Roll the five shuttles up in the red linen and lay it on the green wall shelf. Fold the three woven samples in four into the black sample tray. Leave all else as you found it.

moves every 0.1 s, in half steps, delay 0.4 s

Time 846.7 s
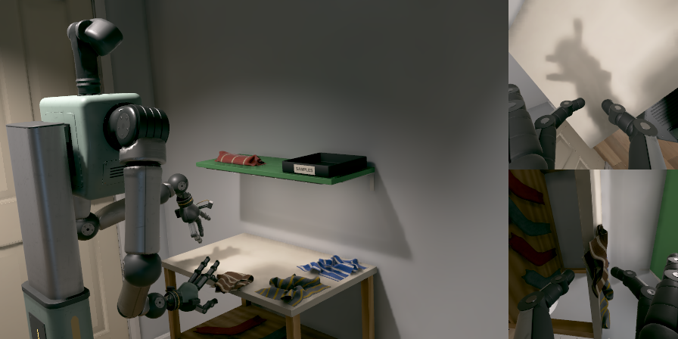C510 R462679664572514568510401510055t500462645i523602629m500535646r477599632e428618566 L443653738525594524492526404025t500522645i523397629m500480647r477397629e355620678

R507500510
R506500505
Rr500502498
hold
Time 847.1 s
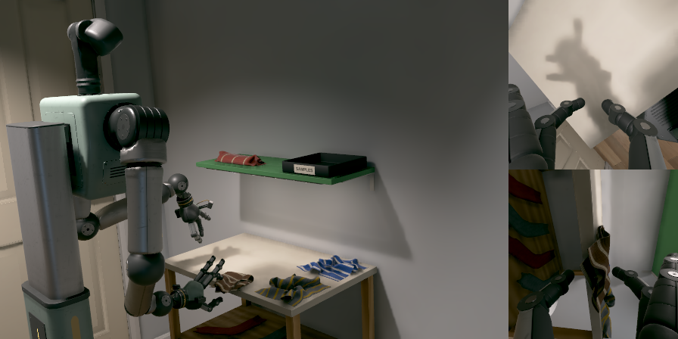C510 R465680668572514568510401510057t500462645i523601631m500537646r477599632e430619569 L443653738525594524492526404025t500522645i523397629m500480647r477397629e355620678

hold
Rt500504500i500502498m500497500r500505495
Rt500505500m500495500
Rt500505500
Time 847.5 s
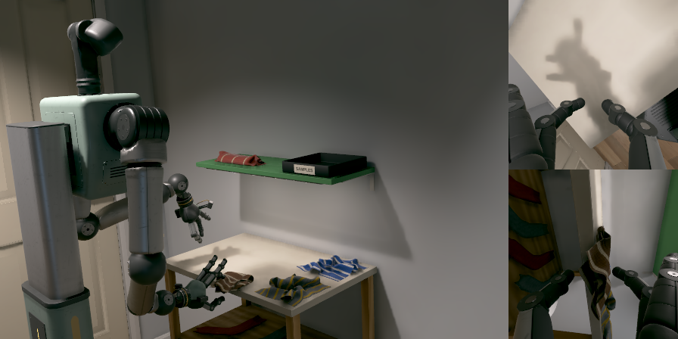C510 R466680669572514568510401510058t500461645i523601631m500537646r477597634e430619570 L443653738525594524492526404025t500522645i523397629m500480647r477397629e355620678

Rt500505500m500495500
Rt500505500m500495500
Rt500505500m500495500
Rt500505500m500495500
Rt500505500m500495500
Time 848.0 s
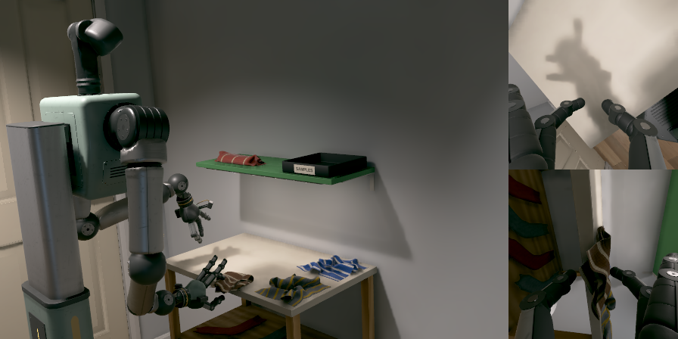C510 R466680669572514568510401510048t500466645i523600631m500532646r477598634e430619570 L443653738525594524492526404025t500522645i523397629m500480647r477397629e355620678

Rt500506500m500495500
Rt500505500m500495500
Rt500505500m500495500
Rt500505500m500495500
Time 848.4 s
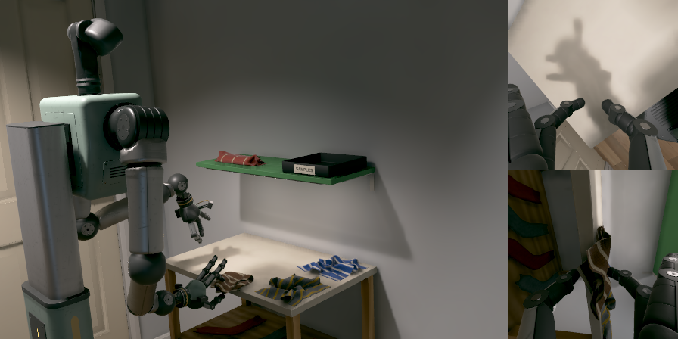C510 R466680669572514568510401510037t500471645i523600631m500526646r477598633e430619570 L443653738525594524492526404025t500522645i523397629m500480647r477397629e355620678

Rt500505500m500495500
Rt500505500m500495500
Rt500505500m500495500
Rt500505500m500495500
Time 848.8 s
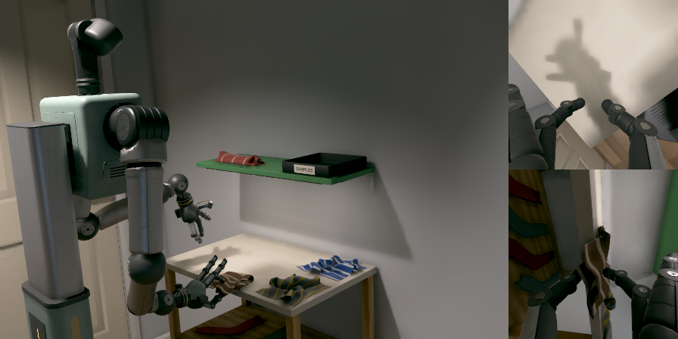C510 R466680669572514568510401510026t500477645i523600631m500521646r477598633e430619570 L443653738525594524492526404025t500522645i523397629m500480647r477397629e355620678

Rt500505500m500495500
Rt500505500m500495500
Rt500505500m500495500
Rt500505500m500495500
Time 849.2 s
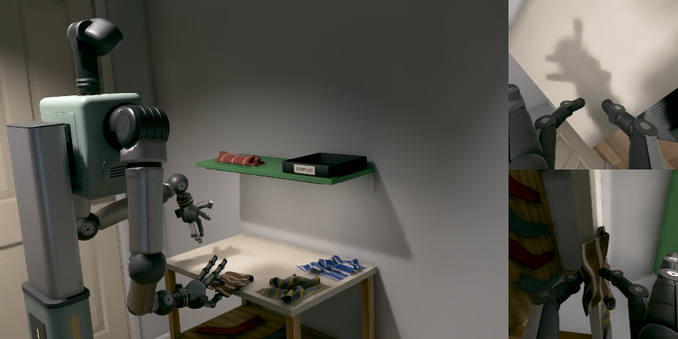C510 R466680669572514568510401510015t500483645i523600631m500515647r477598633e430619570 L443653738525594524492526404025t500522645i523397629m500480647r477397629e355620678

Rt500505500m500495500
Rt500506500m500494500
Rt500506499m500493499
Rt500507499m500497498
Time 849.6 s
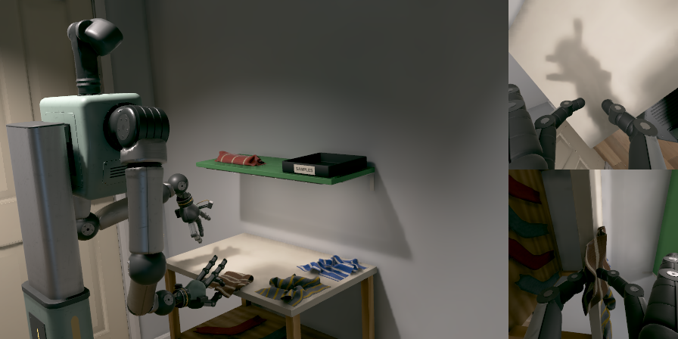C510 R466680669572514568510401510005t500488645i523600631m500510647r477598633e430619570 L443653738525594524492526404025t500522645i523397629m500480647r477397629e355620678

Rt500507499m500497498
Rt500506497i500502498m500488495
Rt500512493i500499501m500475488r500502498
Rt500519488i500496503m500465480r500499501
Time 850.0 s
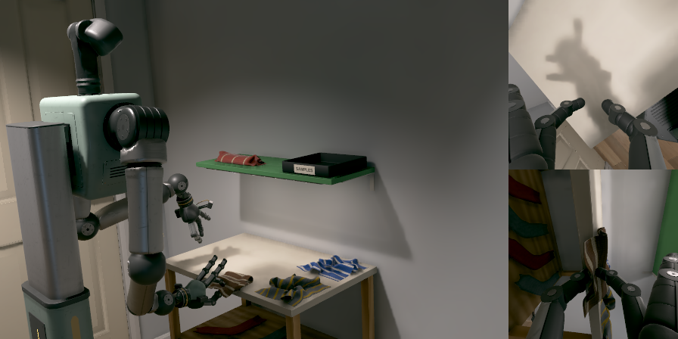C510 R466680669572514568510401510002t500491646i523600631m500510648r477598633e430619570 L443653738525594524492526404025t500522645i523397629m500480647r477397629e355620678

Rt500521488i500493505m500464479r500496503
Ri500493505r500495504
Ri500493505r500495504
Ri500493504r500495503
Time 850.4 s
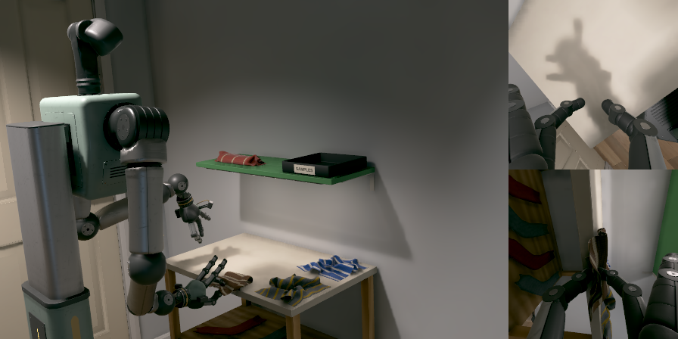C510 R466680669572514568510401510000t500492645i523597634m500510648r477596635e430619570 L443653738525594524492526404025t500522645i523397629m500480647r477397629e355620678

R499498499i500493504r500497502
Ri500493504r500497502
R500498500i500493504r500496502
Ri500493504r500497502
Rr500498501
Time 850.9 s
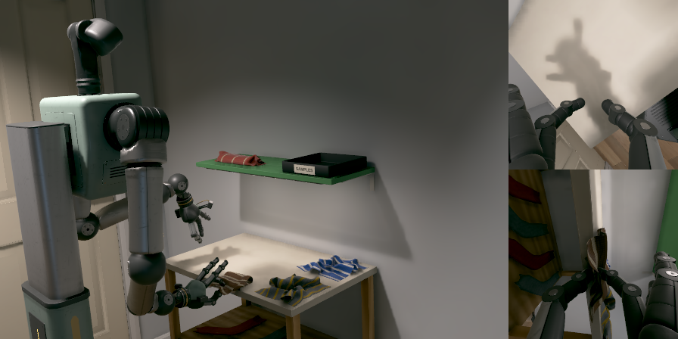C510 R466680669572514568510401510000t500492645i523588640m500510648r477589640e430619570 L443653738525594524492526404025t500522645i523397629m500480647r477397629e355620678

R499498499r500497501
Rr500498501
Ri500499500r500497501
R500498500r500496502
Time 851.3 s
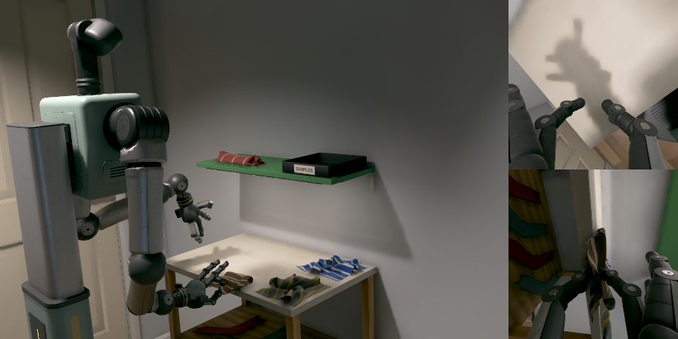C510 R466680669572514568510401510000t500492645i523581644m500510648r477586642e430619570 L443653738525594524492526404025t500522645i523397629m500480647r477397629e355620678

Ri500499500
Rr500496501
R499498499
Rr500498501
hold
R501498499
hold
R499498499m500465479
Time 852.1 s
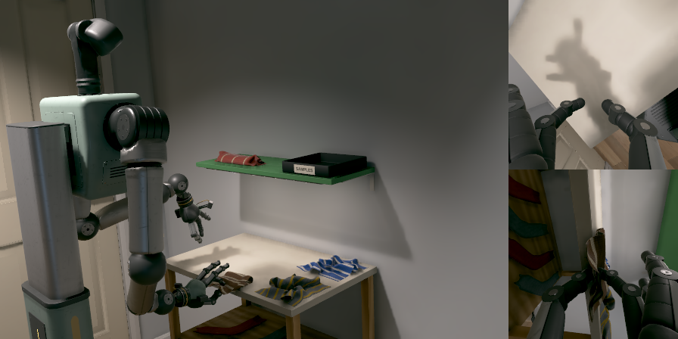C510 R466679669572514568510401510000t500492645i523577645m500510648r477578645e430619569 L443653738525594524492526404025t500522645i523397629m500480647r477397629e355620678

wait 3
R500488500
R501476501499500501500
R503468503497500503500
R506462503497500503500
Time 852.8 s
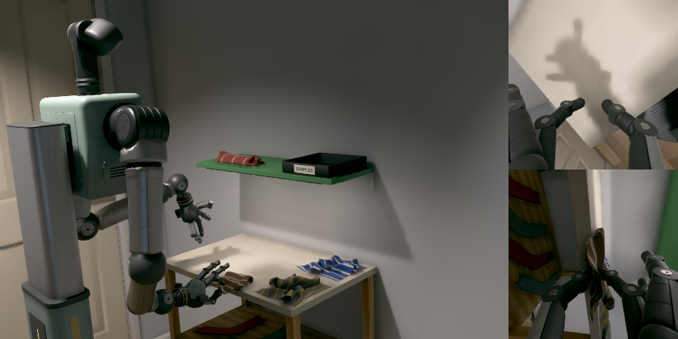C510 R466679669572514568510401510000t500492645i523577645m500510648r477578645e430619569 L443653738525594524492526404025t500522645i523397629m500480647r477397629e355620678

R509454505496500504500e532496478
R513450509493500507500
R516450512490500510500
R520452513489500512500
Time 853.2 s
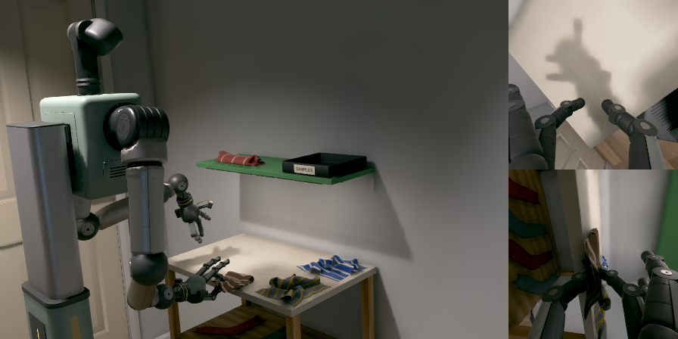C510 R467674670572516568512401511000t500492645i523577645m500510648r477578645e434618565 L443653738525594524492526404025t500522645i523397629m500480647r477397629e355620678

R523452513489500512500
R527452512486500512500
R527454512486500512500
R527454512489500512500
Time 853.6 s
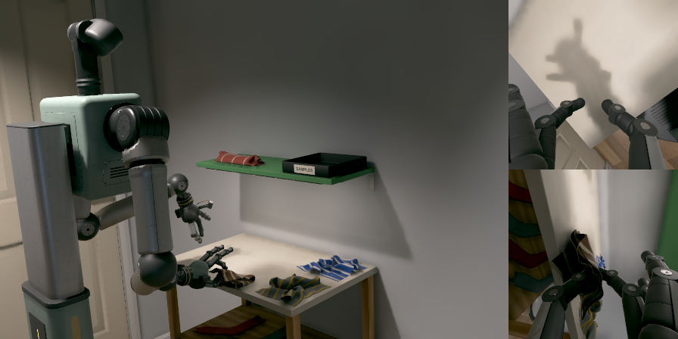C510 R470664672570525566519403517000t500492645i523577645m500510648r477578645e441617560 L443653738525594524492526404025t500522645i523397629m500480647r477397629e355620678

R524454509490500510500
R526454505492500509500
R526454502493500507500e526496508
R528454502493500507500
